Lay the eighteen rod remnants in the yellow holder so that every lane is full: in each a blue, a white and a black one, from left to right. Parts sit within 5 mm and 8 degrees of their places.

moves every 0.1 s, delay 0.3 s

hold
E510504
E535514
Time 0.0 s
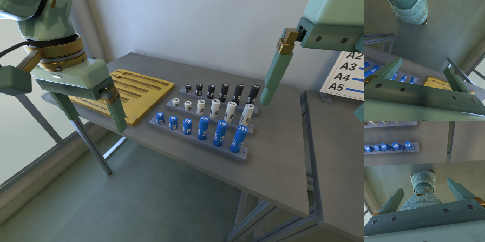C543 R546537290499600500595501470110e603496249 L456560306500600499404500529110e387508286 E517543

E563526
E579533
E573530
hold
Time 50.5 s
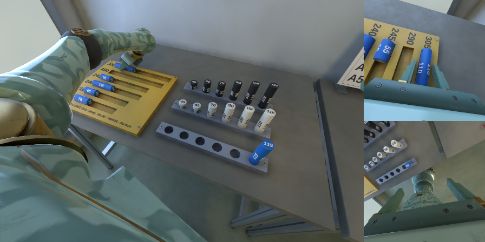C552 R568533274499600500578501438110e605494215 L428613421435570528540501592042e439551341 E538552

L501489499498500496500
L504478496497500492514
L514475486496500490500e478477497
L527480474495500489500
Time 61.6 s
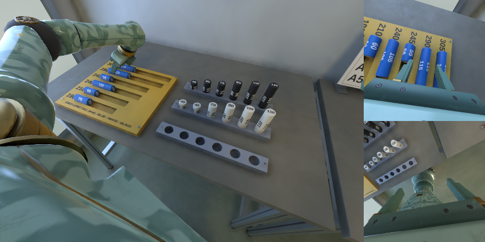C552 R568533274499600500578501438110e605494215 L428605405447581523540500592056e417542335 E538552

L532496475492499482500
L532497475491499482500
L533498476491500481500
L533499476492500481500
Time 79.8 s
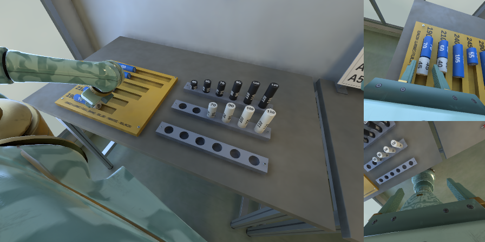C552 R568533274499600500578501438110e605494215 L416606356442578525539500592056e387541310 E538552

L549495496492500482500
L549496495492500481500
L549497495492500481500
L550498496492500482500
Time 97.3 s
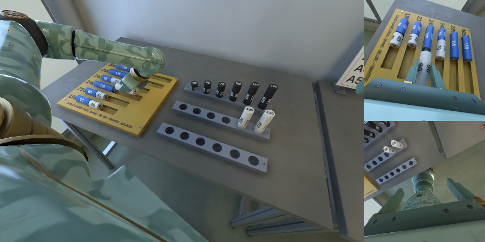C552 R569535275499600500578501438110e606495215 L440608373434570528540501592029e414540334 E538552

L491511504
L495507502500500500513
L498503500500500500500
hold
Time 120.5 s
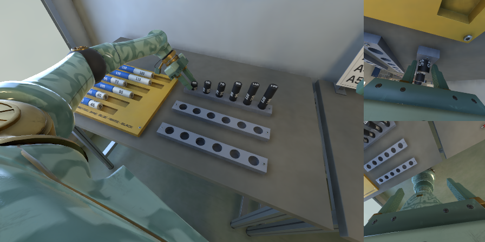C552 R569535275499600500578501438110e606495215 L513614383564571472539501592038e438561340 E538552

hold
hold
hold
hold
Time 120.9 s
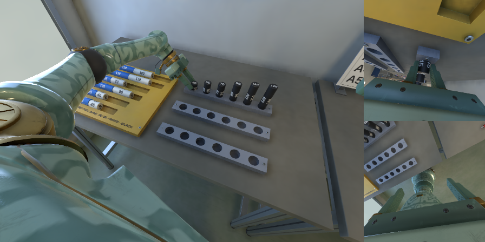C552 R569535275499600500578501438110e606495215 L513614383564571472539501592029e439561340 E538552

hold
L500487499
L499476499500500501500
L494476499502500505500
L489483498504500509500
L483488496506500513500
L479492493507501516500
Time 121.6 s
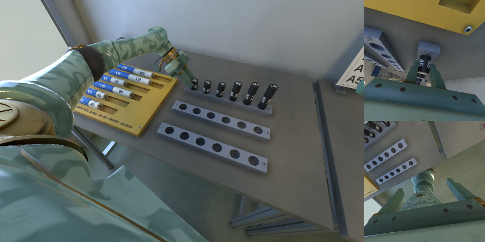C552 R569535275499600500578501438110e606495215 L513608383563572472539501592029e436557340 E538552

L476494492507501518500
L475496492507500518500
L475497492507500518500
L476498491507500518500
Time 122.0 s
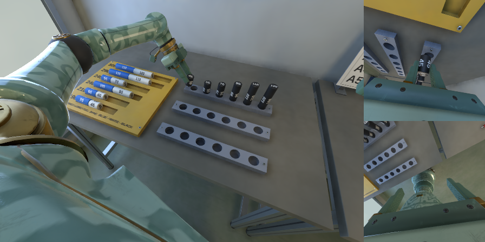C552 R569535275499600500578501438110e606495215 L506604381547586479539501592029e430551340 E538552

L477499490507501518500
L477500490507501518500
L476500490507500518500
L476500490507500518500
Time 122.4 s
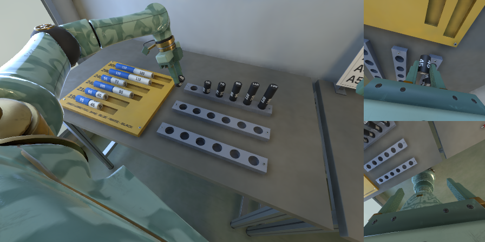C552 R569535275499600500578501438110e606495215 L495603378524597489539501592029e425546339 E538552

L477500490507500518500
L477500490507500518500
L477501490507500518500
L477502490507500518500
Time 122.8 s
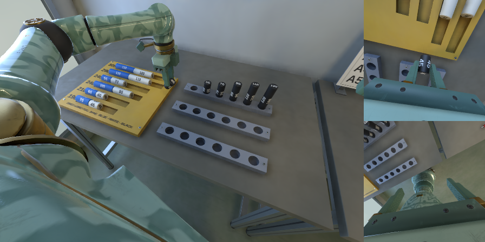C552 R569535275499600500578501438110e606495215 L484603373495600501539501592029e423544338 E538552

L477502490507501518500e504493502
L477502490507501519500
L478502490507500518500
L478503491507500518500
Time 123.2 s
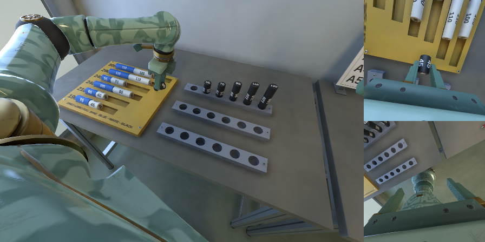C552 R569535275499600500578501438110e606495215 L476603370474596511539500592029e423542338 E538552

L477504492507500518500
L478505493506500518500
L482505496505500515500
L487504499504500511500
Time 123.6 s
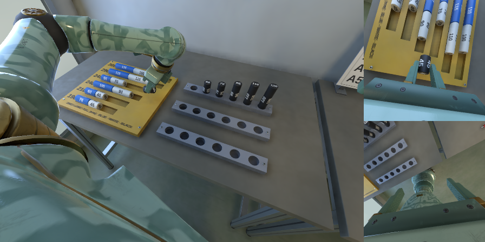C552 R569534274499600500578501438110e605495215 L466604366451584521540500592029e425540339 E538552

L493503500503500506500
L496501500501500503500
hold
hold
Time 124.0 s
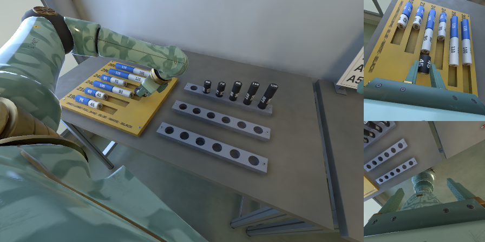C552 R569534274499600500578501438110e605495215 L459606365435571527540501592029e428540340 E538552

hold
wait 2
L493504503501500501500
L486508505
L483509506501500500500
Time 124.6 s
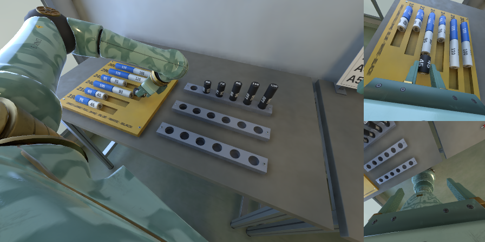C552 R569534274499600500578501438110e605495215 L459606365435571527540502592029e429540340 E538552

L486507506
L491509504501500500500
L497511501
L500510500
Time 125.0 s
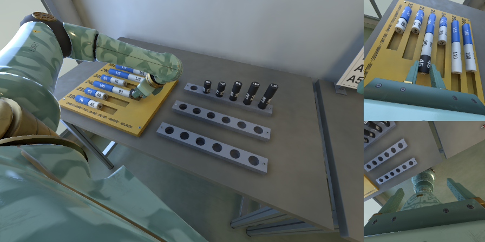C552 R569534274499600500578501438110e606495215 L453610368434570528540501592029e424543338 E538552

L500508499
L500504499
hold
hold
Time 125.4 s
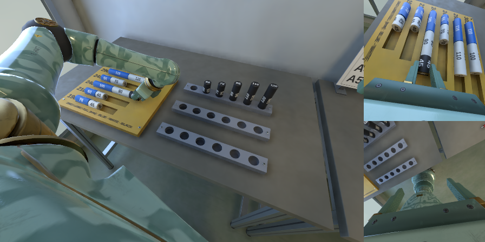C552 R569534274499600500578501438110e605495215 L452614368434570528540500592029e425545338 E538552

L500500500500500500513
hold
hold
hold
hold
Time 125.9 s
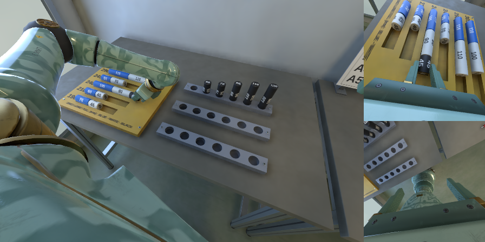C552 R569534274499600500578501438110e605495215 L452614368434570528540500592042e425545339 E538552

hold
L501489499498500496500
L503479498496500491514
L510477499495500487500
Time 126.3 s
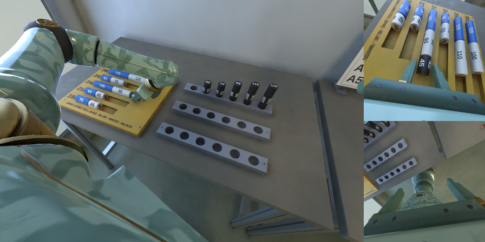C552 R569534274499600500578501438110e605495215 L452614368434570528540500592042e425545339 E538552

L519483501494500485500
L526489504493500484500
L529492505493500483500
L530494506493500482500
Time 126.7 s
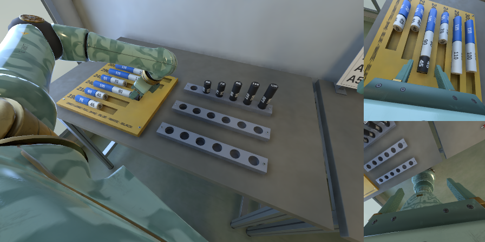C552 R569534275499600500578501438110e606495215 L456607368444580524540500592056e420542337 E538552

L530495506492500482500
L530497506492500482500
L531498507493500481500
L531498507493500481500
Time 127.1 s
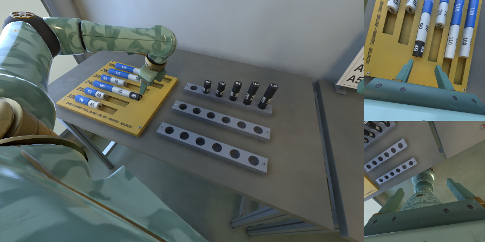C552 R569534274499600500578501438110e605495215 L468604370466593514540500592056e420541337 E538552

L531498506493500482500
L531499506493500482500
L531500507492500482500
L532500507492500481500
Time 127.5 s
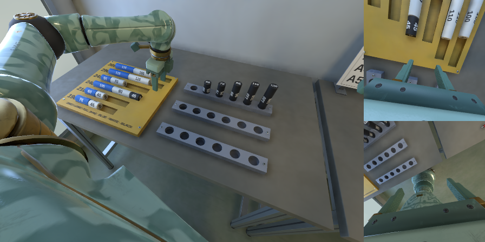C552 R569534274499600500578501438110e605495215 L481603373491600503539501592056e422543338 E538552

L532500507493500481500
L532500506493500482500
L531501506493500482500
L532502506493500482500
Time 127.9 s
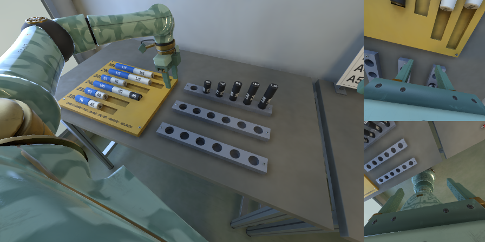C552 R569534274499600500578501438110e605495215 L494603376517598492539501592056e426545339 E538552

L532503506493500481500
L532504504492500481500
L531506503493500482500
L526507501494500486500
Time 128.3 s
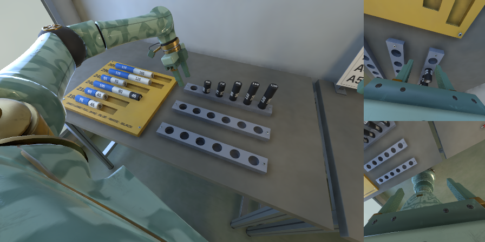C552 R569534274499600500578501438110e605495215 L508604379541589482540500592056e432551340 E538552

L518507499496499490500
L510505498497499493500
L505503498
hold
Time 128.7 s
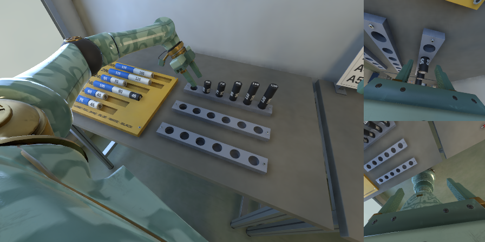C552 R569534274499600500578501438110e605495215 L519606380560575473540501592056e439557340 E538552

hold
hold
hold
hold
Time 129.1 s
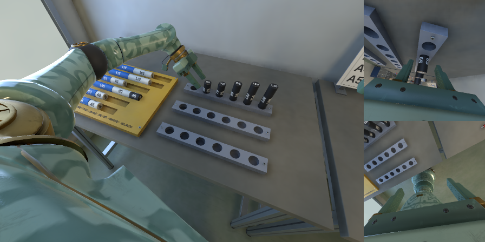C552 R569534274499600500578501438110e605495215 L522607380564572472539501592056e440558340 E538552

L504506497500501499500
L509511494
L511513493499501500500
L509511495499500500482
L506508497500500500500
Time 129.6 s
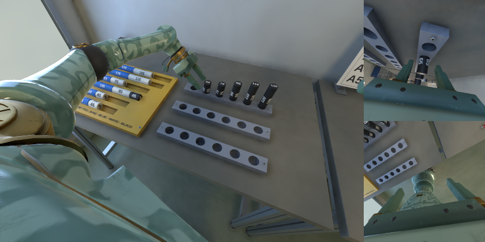C552 R569534274499600500578501438110e606495215 L523610378564571472540500592056e441560340 E538552

L503504498
L501501499
hold
hold
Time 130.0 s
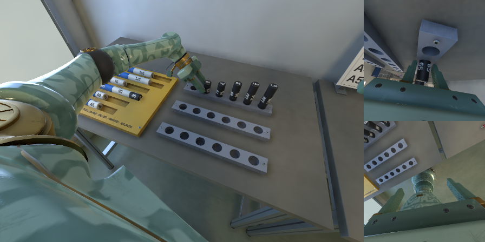C552 R569534274499600500578501438110e605495215 L526613377564571471540501592038e443562340 E538552

L500499500500500500462
hold
hold
hold
hold
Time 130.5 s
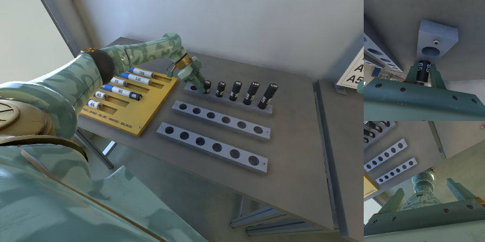C552 R569534274499600500578501438110e605495215 L526614377564571471540501592029e443562340 E538552

hold
L500487499e497491502
L499476499
L495476501502500505500
L491484502504500510500
L485489503506501514500
L480491503507501516500
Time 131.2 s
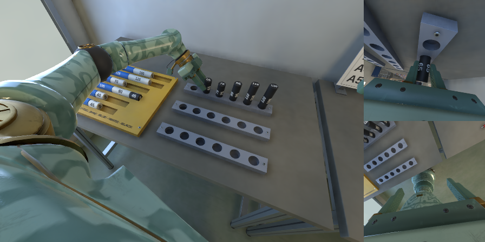C552 R569534275499600500578501438110e605495215 L526608377563572472540501592029e442557341 E538552

L478493503508500517500
L477496504508500518500
L477498504507500518500
L477498504507500518500
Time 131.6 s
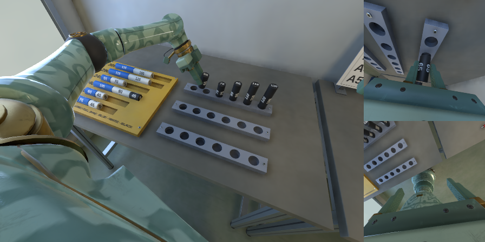C552 R569534275499600500578501438110e605495215 L519603378547586479540501591029e440550342 E538552

L477498503508500518500
L477499503508500518500
L478500503507500518500
L478500503507500518500e505489501
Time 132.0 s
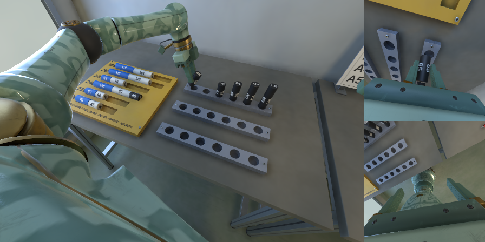C552 R569534275499600500578501438110e605495215 L509603381520597490540501592029e440545342 E538552

L478500503507501517500e505489501
L478500503507501517500
L478501502508500518500
L478501502508500518500
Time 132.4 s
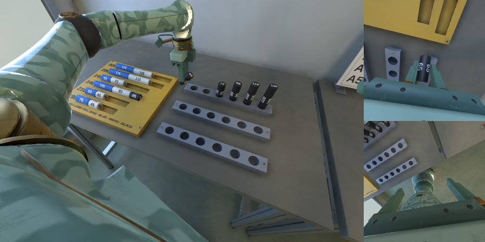C552 R569534275499600500578501438110e605495215 L500603382498600500540501592029e441541343 E538552

L479501503508500518500
L479502503507500518500
L478503503507500518500
L479503503507500517500
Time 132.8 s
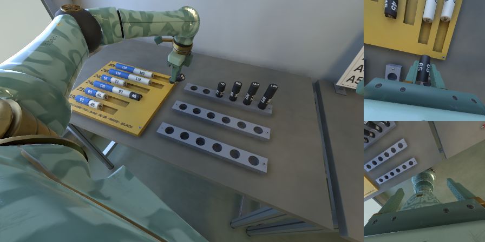C552 R569535275499600500578501438110e606495215 L491603383473596511540501591029e443539343 E538552

L479504503508500517500
L480504503508500517500
L485504503506500514500
L489503503504500511500
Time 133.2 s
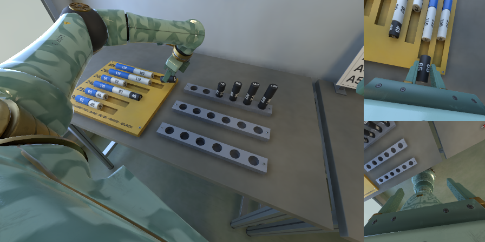C552 R569535275499600500578501438110e606495215 L482605385450584521540501592029e447540343 E538552

L493502502503500507500
hold
L499500500
L500500499500500500500
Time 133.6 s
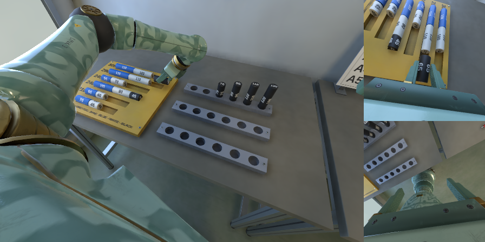C552 R569535275499600500578501438110e606495215 L476607387436571527540501592029e450541343 E538552

hold
hold
hold
L493503502
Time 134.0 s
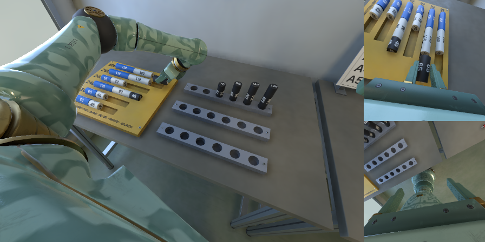C552 R569534275499600500578501438110e606495215 L476607387435570528540501592029e451541343 E538552

L486507505
L483508506
L486507505
L492509502
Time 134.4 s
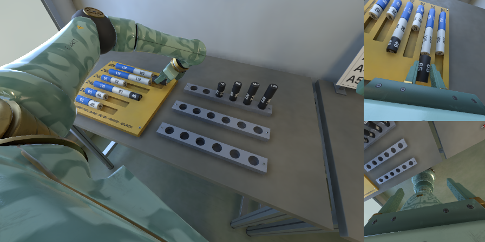C552 R569535275499600500578501438110e605495215 L473609388435570528540501592029e449542343 E538552

L497511500
L500510500
L500507500
L500504499
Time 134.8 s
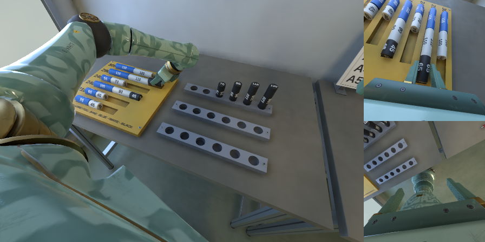C552 R569535275499600500578501438110e606495215 L469613389435570528540501592029e446545343 E538552

hold
hold
L499500500500499500513
hold
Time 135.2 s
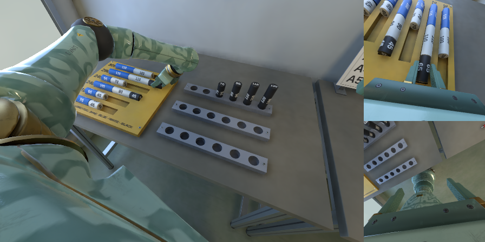C552 R569534275499600500578501438110e606495215 L470615389435570528540501592029e447546343 E538552

hold
L500499499
hold
hold
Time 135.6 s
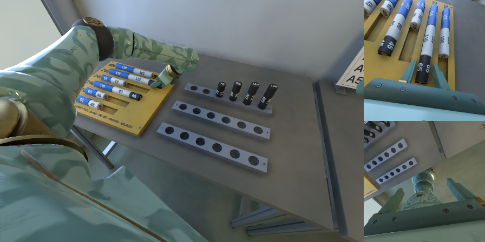C552 R569535275499600500578501438110e606495215 L469615389434570528539501592042e447546343 E538552

hold
L501488499498500496500
L503478499496500492514
L510477497495500488500
L517484495494500485500
L524489494493500483500
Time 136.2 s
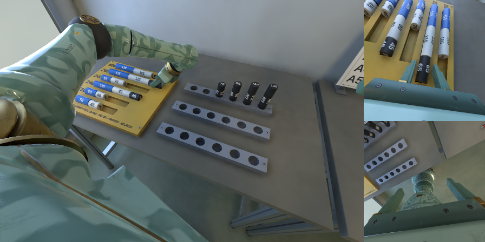C552 R569535275499600500578501438110e605495215 L470610389438574526540501592056e444543343 E538552

L527492494492500482500
L528494493492500482500
L528495493493500482500
L529496493493500482500
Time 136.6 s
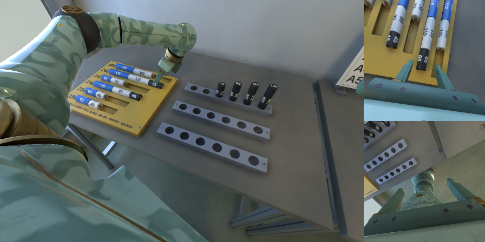C552 R569535275499600500578501438110e606495215 L479605387457589518540501592056e441540343 E538552

L530497493492500482500
L530498493492500482500
L529498493492500482500
L529498493493500482500
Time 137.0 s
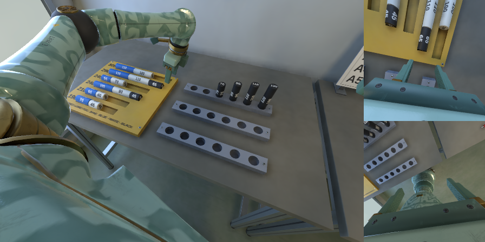C552 R569535275499600500578501438110e606495215 L492604384482598507540501592056e440541343 E538552

L530498493493500482500
L530499493492500482500
L530500493492500482500e502507500
L530500493493500481500e501508500
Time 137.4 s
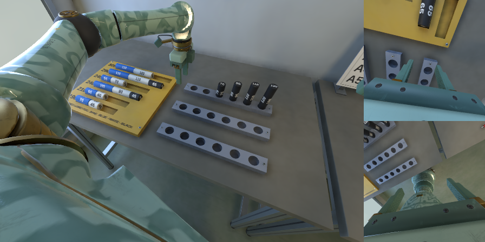C552 R569534275499600500578501438110e606495215 L504603381507600496540501592056e441543343 E538552

L530500493493500481500
L530501492492500482500
L531502492492500482500
L531504492492499482500
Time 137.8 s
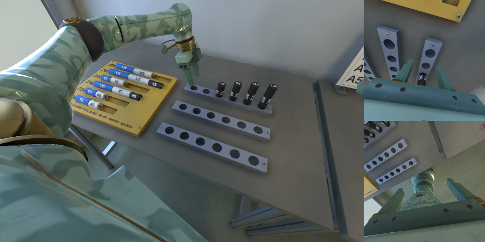C552 R569534275499600500578501438110e606495215 L517603378533593485540501592056e442547342 E538552

L529505492493499482500
L523506492494500485500
L516505494496500489500
L510504496498500493500
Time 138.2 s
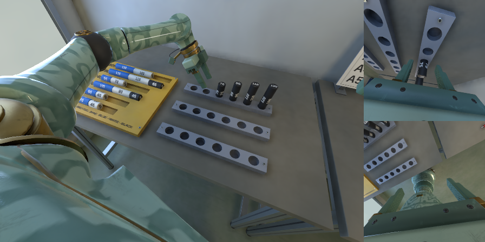C552 R569534275499600500578501438110e606495215 L530605375555580475540501592056e445554342 E538552

L505502498499500496500
L501501499
hold
hold
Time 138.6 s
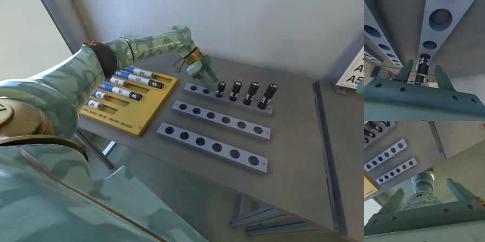C552 R569534275499600500578501438110e606495215 L535607373564572472540501592056e446559341 E538552

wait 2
L505505498
L510511496
L511513495
L509511496500500500482
